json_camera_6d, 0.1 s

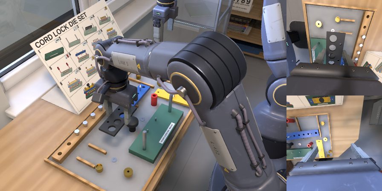R 80 -238 1053, 0 74 67, 47 -59 65, 110. L -74 61 814, 0 74 67, -87 -33 36, 53. Base. Camera 740, 0 -74 -67
{"right": {"position": [0.080, -0.238, 1.053], "rotation": [-0.881, -0.315, 0.353, 0.474, -0.590, 0.654], "gripper": 0.110}, "left": {"position": [-0.074, 0.061, 0.814], "rotation": [-0.488, 0.582, -0.651, -0.873, -0.328, 0.361], "gripper": 0.053}, "base": [0.000, 0.000, 0.000]}

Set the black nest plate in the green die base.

{"right": {"position": [0.080, -0.238, 1.053], "rotation": [-0.881, -0.316, 0.352, 0.474, -0.590, 0.654], "gripper": 0.110}, "left": {"position": [-0.027, 0.045, 0.830], "rotation": [-0.488, 0.583, -0.650, -0.873, -0.326, 0.363], "gripper": 0.043}, "base": [0.000, 0.000, 0.001]}
